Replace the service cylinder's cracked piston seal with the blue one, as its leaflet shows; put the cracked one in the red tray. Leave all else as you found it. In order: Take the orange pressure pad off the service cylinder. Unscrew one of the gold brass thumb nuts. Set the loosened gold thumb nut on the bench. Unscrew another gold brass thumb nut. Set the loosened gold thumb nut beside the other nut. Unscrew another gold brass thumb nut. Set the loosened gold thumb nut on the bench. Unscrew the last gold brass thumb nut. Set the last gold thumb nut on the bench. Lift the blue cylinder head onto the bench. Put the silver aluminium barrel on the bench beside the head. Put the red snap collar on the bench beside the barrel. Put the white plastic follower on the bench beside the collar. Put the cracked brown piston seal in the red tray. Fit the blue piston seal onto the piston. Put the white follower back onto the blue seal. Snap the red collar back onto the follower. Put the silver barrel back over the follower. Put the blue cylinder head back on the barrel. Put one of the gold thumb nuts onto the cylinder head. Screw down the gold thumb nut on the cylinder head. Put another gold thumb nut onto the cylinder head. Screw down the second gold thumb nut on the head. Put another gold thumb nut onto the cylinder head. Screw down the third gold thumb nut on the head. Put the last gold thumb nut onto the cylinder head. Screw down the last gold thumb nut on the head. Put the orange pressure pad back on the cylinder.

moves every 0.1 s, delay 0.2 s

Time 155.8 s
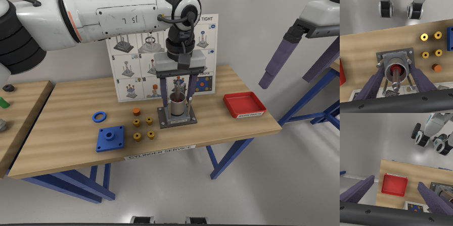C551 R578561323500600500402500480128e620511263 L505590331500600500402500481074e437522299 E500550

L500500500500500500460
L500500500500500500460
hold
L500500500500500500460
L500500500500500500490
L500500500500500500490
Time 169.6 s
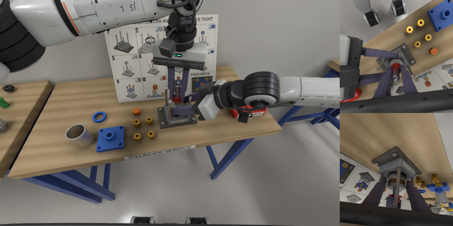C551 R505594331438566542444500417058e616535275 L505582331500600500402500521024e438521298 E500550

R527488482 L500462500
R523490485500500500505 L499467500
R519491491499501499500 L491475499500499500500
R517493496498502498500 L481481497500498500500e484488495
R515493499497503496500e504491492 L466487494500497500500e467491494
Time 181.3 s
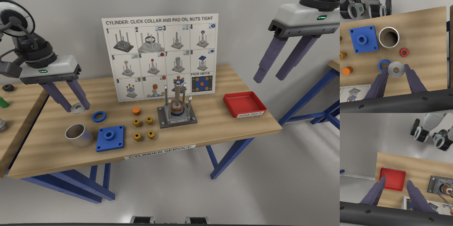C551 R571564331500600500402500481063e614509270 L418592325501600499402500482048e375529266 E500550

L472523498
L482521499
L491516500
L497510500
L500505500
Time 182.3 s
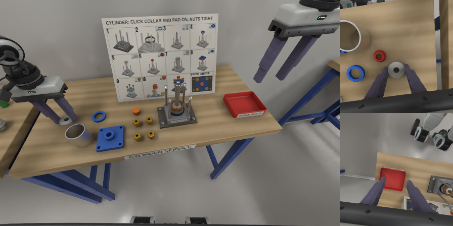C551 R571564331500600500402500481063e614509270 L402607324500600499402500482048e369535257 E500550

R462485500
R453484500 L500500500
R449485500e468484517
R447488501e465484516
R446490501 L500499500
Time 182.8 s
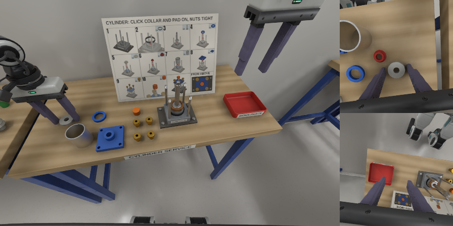C551 R552557331500600500402500481063e605505276 L402607324500600499402500482062e369535257 E500550

R445495500 L500496500
R445502500 L501491500500500500503
R447512500 L507484501
R451521500e466504513 L516478503
R460533501e473508511 L531480505
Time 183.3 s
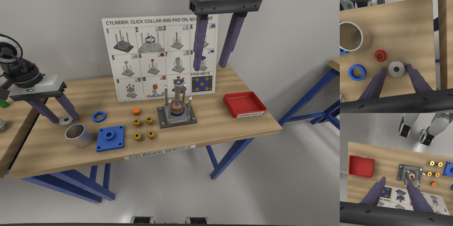C551 R523555331501600500402500482063e584499286 L402604324500600500402500482063e369534257 E500550

R470543501 L544486505500500500500e515490524
R482547501 L547494506
R491545500 L544501506
R497540500 L536506504
R500535500 L526509503
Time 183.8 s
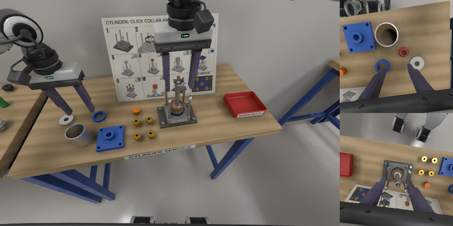C551 R506575331500600499402500481063e570505292 L422597327499600500402499481065e375530267 E500550

R500529500 L515509502
R500523500 L507508501
R500515500
R500509500 L501502500
R501504500
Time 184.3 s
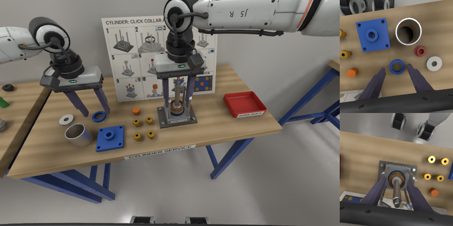C551 R505591331500600500402500481063e570514295 L432600328499600500402499481065e381531274 E500550

hold
R500500500
R500500500500500500485
hold
hold
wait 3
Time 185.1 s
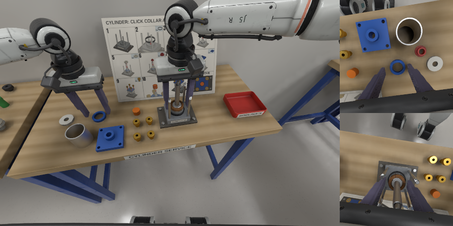C551 R505593331500600500402500481063e571515296 L432601328500600500402500481065e381531274 E500550

hold
hold
R499492500 L498503500
R499483499 L497507500
R499472499e499484495 L497512500
R500463500e498480494 L499514500500500500483
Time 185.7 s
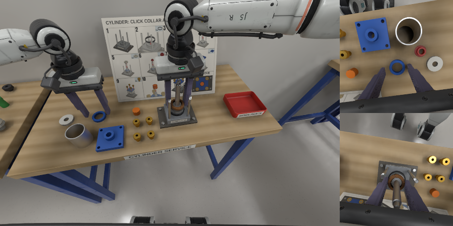C551 R505591331500600500402500481049e571514295 L432602328500600500402500482065e381531274 E500550

R500457500 L500510500
R500457500
R500462500
R501468500
R507477501
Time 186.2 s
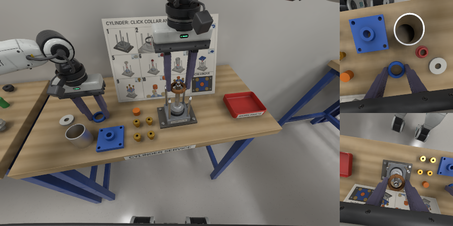C551 R505571331500600500402500481049e570506292 L431607328500600500402500482049e380534274 E500550

R515486502
R528497505
R540505507e530502494
R547511508e535505492
R549514507e536508491
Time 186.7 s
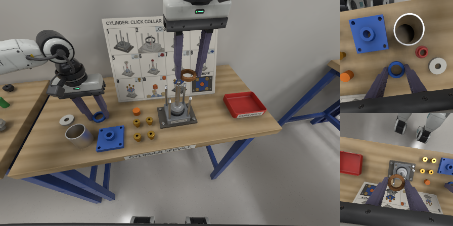C551 R512562332500600500402500481049e574502290 L431607328500600500402500482048e380534274 E500550

R549518507
R548520508
R547521508
R547521508
R547522507
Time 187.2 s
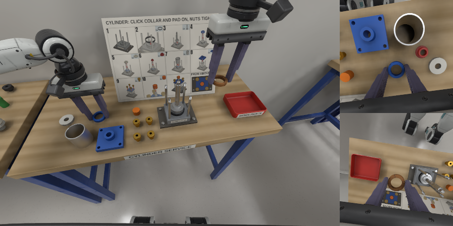C551 R540571337499600500402499481049e593507285 L431606328500600500402500482048e380533274 E500550

R545522507e523511488
R541522507e519510489
R536521506e515509491
R528519504e512511494
R521515503e508508496
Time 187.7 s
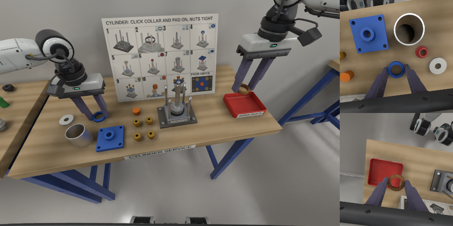C551 R564583341499600500402499481049e606514279 L431606328500600500402500482048e380533274 E500550

R513511503
R506508502
R502504500
hold
R500500500
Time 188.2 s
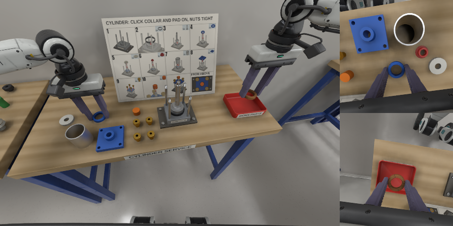C551 R573590342500600500402500481049e610518277 L431607328500600500402500482048e380533274 E500550

hold
L500499500
R500504500 L500495500
R499509500 L501489500
R500517500 L507479500
R500523500 L515469501
R500526499 L526464501
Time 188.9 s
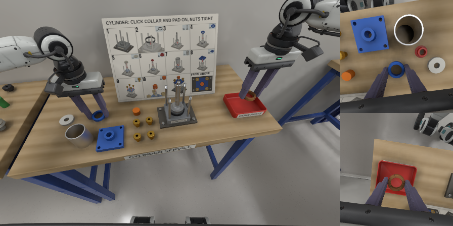C551 R573592342500600500402500482049e611519278 L431604328500600500402500482048e380533274 E500550

R500525500 L535464501
R500519500 L540467501e524482519
R500511500501500500513 L542469502e527482519
R500504500 L544471502e531482519
R500501500500500500500 L546473502
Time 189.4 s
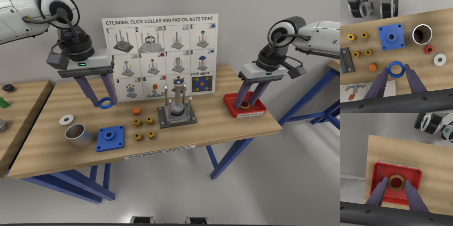C551 R573604342500600499402500482049e611524279 L446586329500600500402500482049e389525281 E500550

L547475502
L547477502
L547478502
L548479501
L548482502
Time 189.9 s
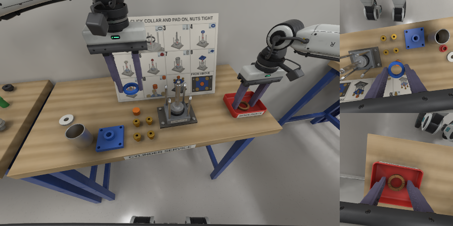C551 R573605342500600500402500481062e611525279 L471572330499600500402499481048e409516291 E500550

L547484502
R500496500 L542489502
R500491500 L536494501
R500482500 L527501501
R500473499 L518509501
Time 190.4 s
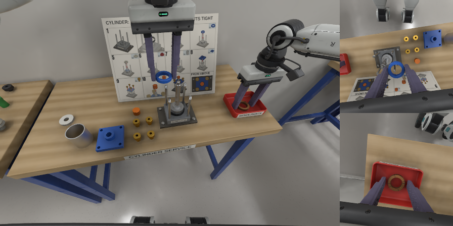C551 R573605342500600500402500481062e611524279 L496562331499600499402499481048e433511296 E500550

R502463495e503483493 L509521501
R505454489e506480488 L503531500
R508451482e510481483 L500537500e491515504
R510452478 L499539500e493515504
R511455477 L500535500
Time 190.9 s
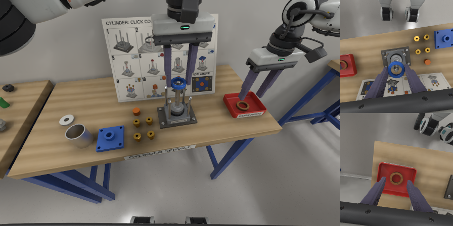C551 R574588340500600501402500481062e613518275 L505570331499600500402499482048e440514297 E500550

R510461478 L500531500
R508469481 L500521500
R506476485 L500513500
R505484489 L500506500
R503490494
